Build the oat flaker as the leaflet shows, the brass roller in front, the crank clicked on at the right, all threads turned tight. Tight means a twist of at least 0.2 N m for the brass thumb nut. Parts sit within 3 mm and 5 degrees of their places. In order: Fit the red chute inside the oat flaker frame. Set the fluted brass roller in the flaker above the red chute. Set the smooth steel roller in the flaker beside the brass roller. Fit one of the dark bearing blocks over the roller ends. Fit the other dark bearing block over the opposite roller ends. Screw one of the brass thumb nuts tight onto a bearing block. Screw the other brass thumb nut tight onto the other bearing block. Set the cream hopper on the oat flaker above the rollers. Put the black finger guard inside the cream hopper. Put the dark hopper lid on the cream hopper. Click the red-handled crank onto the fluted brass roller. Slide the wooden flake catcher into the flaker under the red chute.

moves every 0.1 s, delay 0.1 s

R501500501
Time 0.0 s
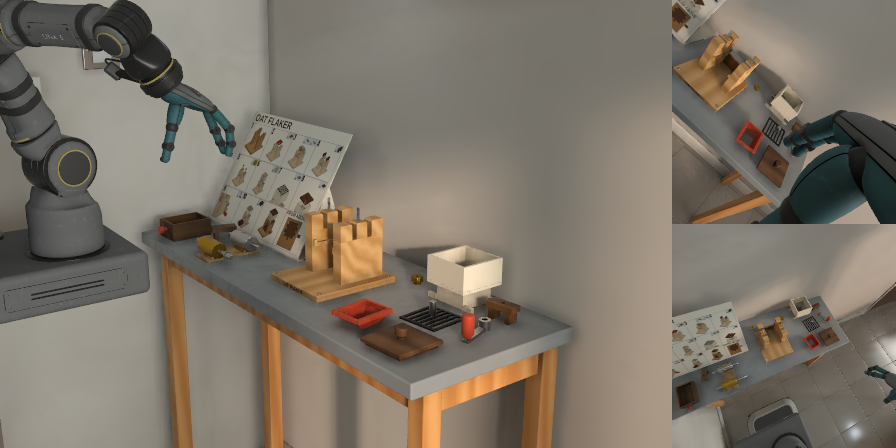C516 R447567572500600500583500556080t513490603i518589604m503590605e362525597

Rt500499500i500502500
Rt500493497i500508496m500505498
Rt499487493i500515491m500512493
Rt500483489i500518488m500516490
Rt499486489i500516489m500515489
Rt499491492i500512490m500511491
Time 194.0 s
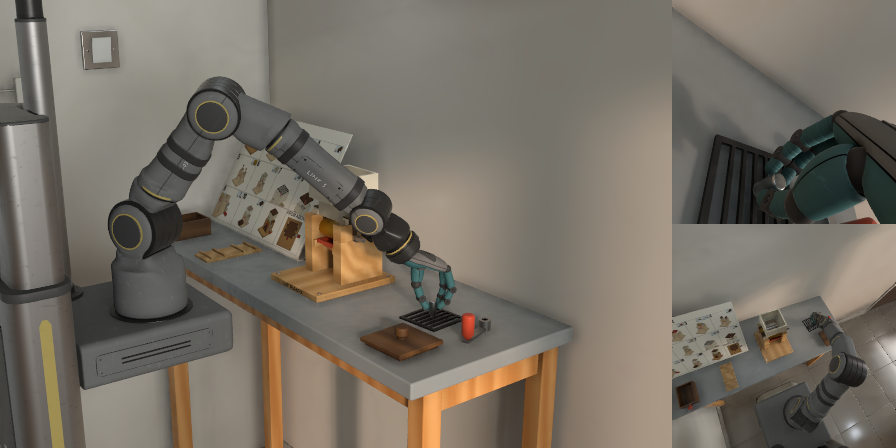C516 R544645615507600501598493519010t513528605i520550606m505550605e452555604

Rt500500499i500494500m500497500
Rt500504499i499498499m500499499
Rt501509497i499497498m500497498
Ri499498498
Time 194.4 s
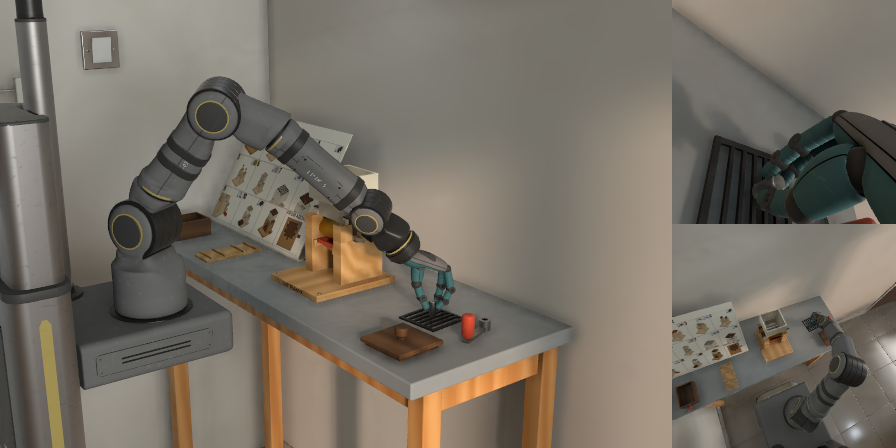C516 R544645615506600501598493519008t513528605i520548606m506549605e452555604

Ri499497499
Ri499496499
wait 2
R500493500
R500484500
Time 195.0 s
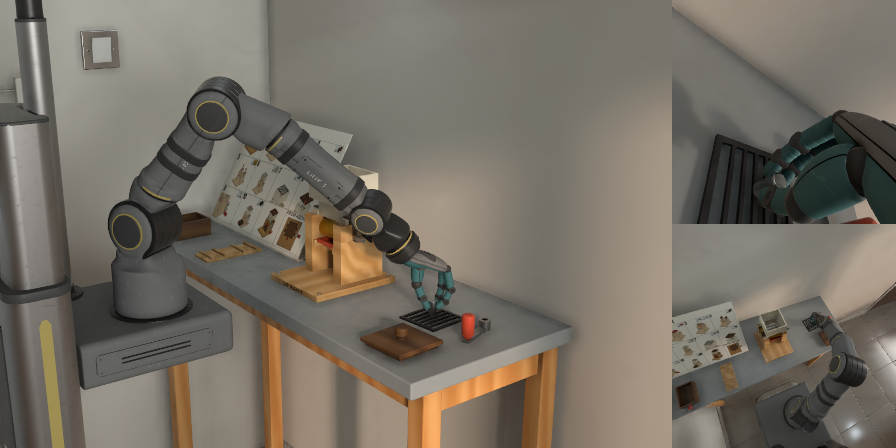C516 R544645615506600501598493519007t513529604i520548606m506549605e452554604

R500472501
R500463501
R501457500
R501455500
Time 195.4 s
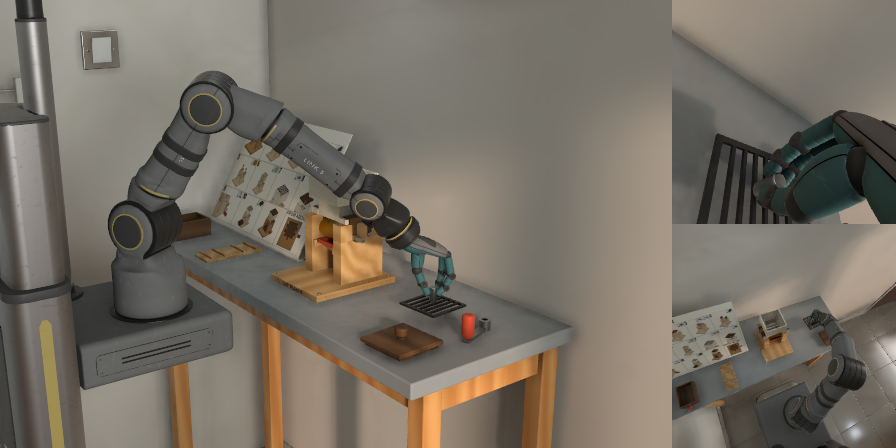C516 R544635615507600501598493519007t513529604i520548606m506549605e447551607

R500454500
R499455500
R497455505
R494455510
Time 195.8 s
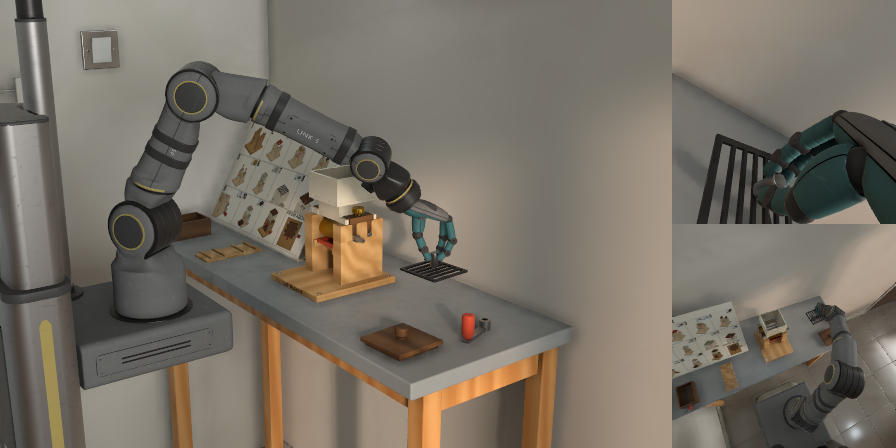C516 R544618615507600501598493519007t513529604i520548606m506549605e441547611

R488455518501501502500
R483455526501502502500
R479455532500502503500
R477455535500502503500
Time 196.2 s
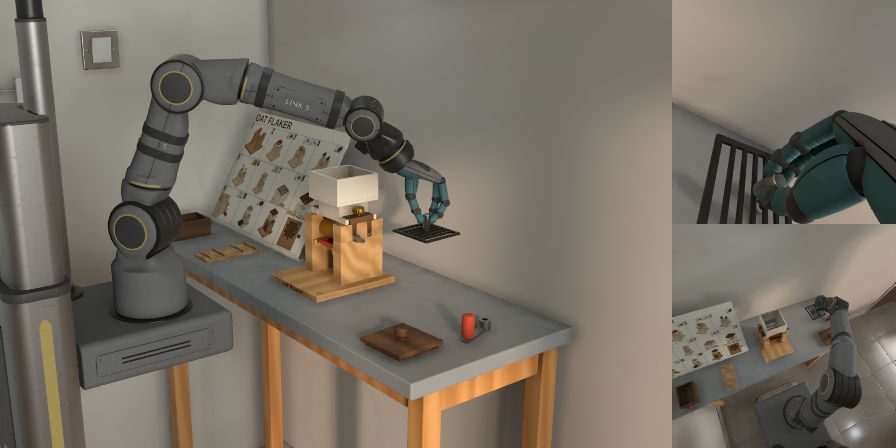C516 R539602622505600502598495517007t513529604i520548606m506549605e433544615

R476456536500502504500
R475458536501502504500
R475464536501501504500
R475473537501501503500
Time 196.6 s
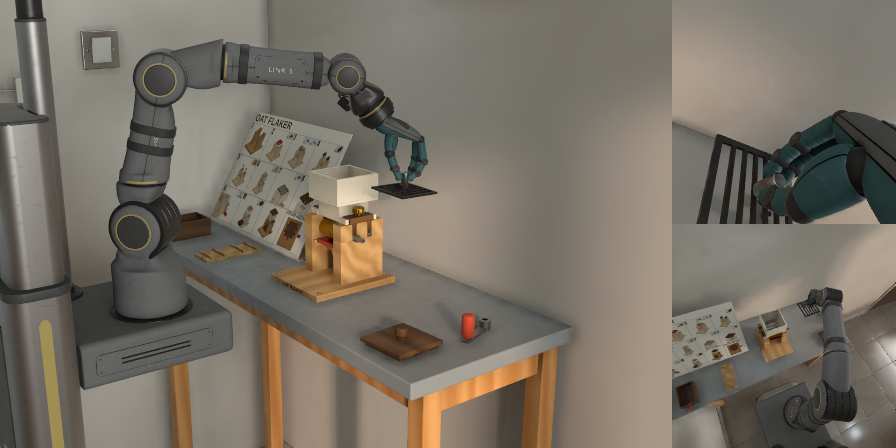C516 R530586635501600502599499515007t513529604i520548606m506549605e425543618

R476484537500502503500
R476491537500502503500
R475497536500502504500
R475499536501501504500
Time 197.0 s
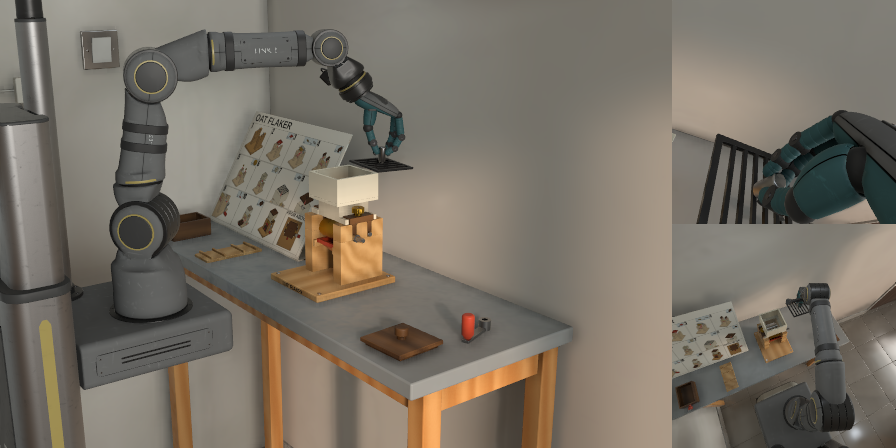C516 R520580649497600502599502513007t513529604i520548606m506549605e421542620

R475503536501502504500
R476506536
R478511534500501503500
R480514530500501503500
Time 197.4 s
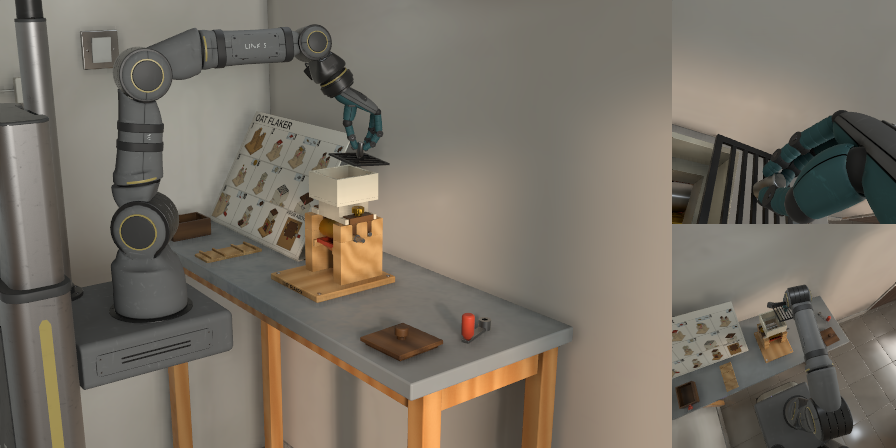C516 R511582662493600503599506511007t513529604i520548606m506549605e418542621

R485511522501501503500
R490505514
R495501507
hold
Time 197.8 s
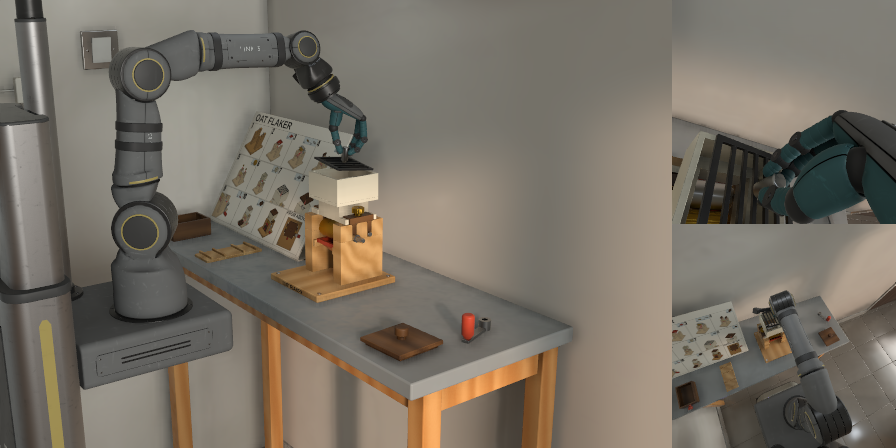C516 R505585670491599504599509510007t513529604i520548606m506549605e417542622

hold
R501499500
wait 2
R501501499
R501503499500499499500
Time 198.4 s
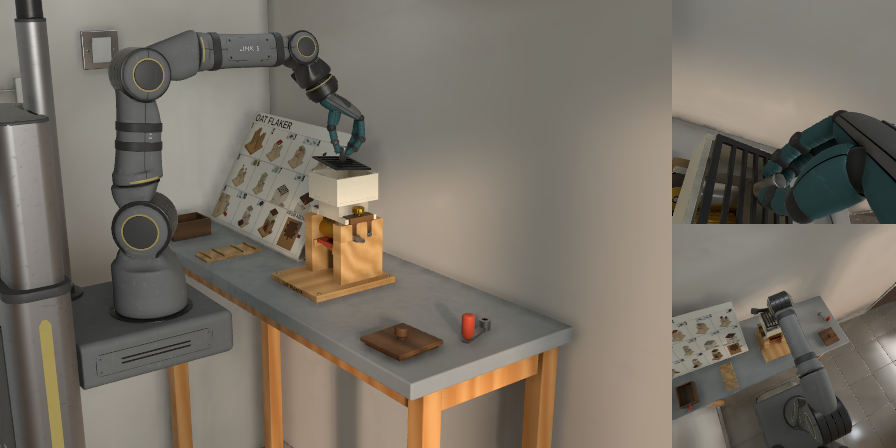C516 R505585671490599504599509510007t513529604i520548606m506549605e418542622

R501505499
R501506499
R501505499
R502504500
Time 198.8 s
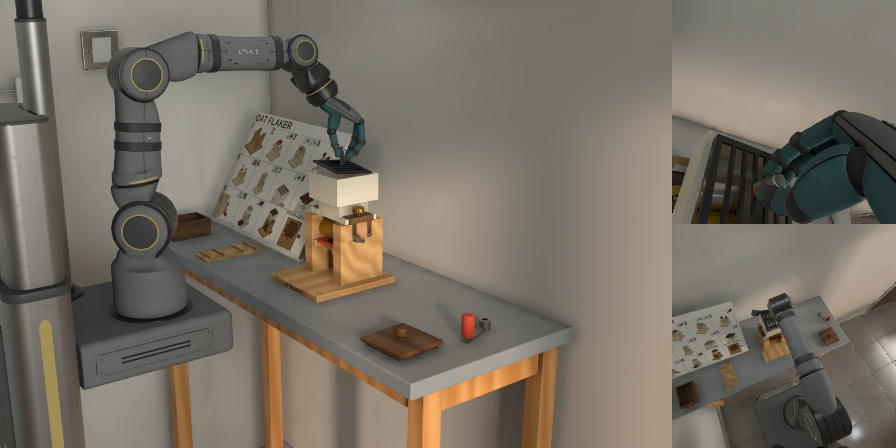C516 R505587670491600504599508511007t513529604i520548606m506549605e417542622

R503503500
R503502500
R503503499
R502504499
